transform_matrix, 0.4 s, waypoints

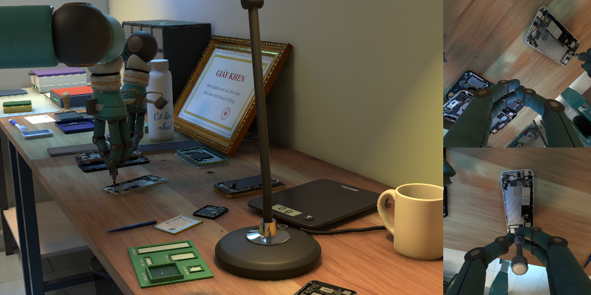R 498 -81 65, 0 -1 -100, 30 -96 1, 4, tips 0 -11 144, 12 11 146, -12 11 146. L 564 48 53, -28 -13 -95, -70 -65 29, 0, tips 0 5 145, 12 -3 147, -12 -5 146. Base. Camera 172 -1256 391, 43 87 -25, 90 -45 -2
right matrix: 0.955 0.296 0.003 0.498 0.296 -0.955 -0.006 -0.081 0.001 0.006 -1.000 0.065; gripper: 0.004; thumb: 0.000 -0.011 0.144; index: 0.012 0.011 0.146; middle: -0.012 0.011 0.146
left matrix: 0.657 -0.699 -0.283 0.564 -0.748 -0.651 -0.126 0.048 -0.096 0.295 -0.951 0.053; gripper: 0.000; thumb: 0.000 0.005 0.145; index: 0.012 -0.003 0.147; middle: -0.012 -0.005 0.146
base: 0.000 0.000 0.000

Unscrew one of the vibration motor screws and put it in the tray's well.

right matrix: 0.470 0.882 0.001 0.496 0.882 -0.470 -0.001 -0.084 0.000 0.001 -1.000 0.063; gripper: 0.000; thumb: 0.000 0.009 0.134; index: 0.012 -0.006 0.138; middle: -0.012 -0.008 0.137
left matrix: 0.657 -0.699 -0.283 0.564 -0.748 -0.652 -0.127 0.048 -0.096 0.295 -0.951 0.052; thumb: 0.000 0.003 0.144; index: 0.012 -0.001 0.146; middle: -0.012 -0.004 0.145
